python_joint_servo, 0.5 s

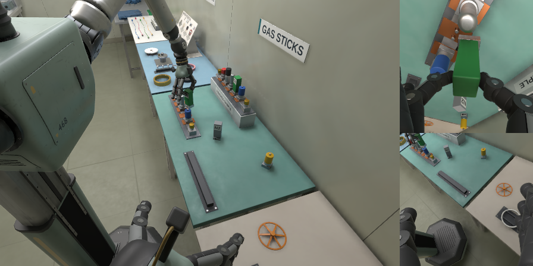R joints -15 79 43 125 -69 39 166, 422 -272 462, 25 77 -58, 91 -39 -13, 126, tips 0 -75 145, 23 74 147, 0 74 147, -23 74 147. L joints -33 128 -44 100 10 27 -13, 351 599 170, 17 -20 -96, 70 71 -2, 23, tips 0 21 144, 23 -86 142, 0 -20 146, -23 -78 145. Torso joints 897. Base. Camera 450 -425 798, -3 75 -67, 100 4 0
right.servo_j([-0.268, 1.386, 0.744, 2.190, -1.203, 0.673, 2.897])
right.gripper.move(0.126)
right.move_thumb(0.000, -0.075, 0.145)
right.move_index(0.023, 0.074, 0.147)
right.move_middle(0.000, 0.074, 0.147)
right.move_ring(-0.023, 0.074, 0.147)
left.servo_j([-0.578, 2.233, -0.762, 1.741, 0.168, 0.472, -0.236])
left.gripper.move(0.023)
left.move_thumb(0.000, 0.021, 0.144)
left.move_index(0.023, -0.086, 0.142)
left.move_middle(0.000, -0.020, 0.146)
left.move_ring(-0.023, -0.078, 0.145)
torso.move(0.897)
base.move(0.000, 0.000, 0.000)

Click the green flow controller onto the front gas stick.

right.servo_j([-0.268, 1.383, 0.748, 2.191, -1.207, 0.674, 2.897])
left.servo_j([-0.711, 2.295, -0.755, 1.743, 0.255, 0.538, -0.618])
left.gripper.move(0.008)
left.move_thumb(0.000, -0.008, 0.129)
left.move_middle(0.000, 0.024, 0.118)
left.move_ring(-0.023, -0.077, 0.145)
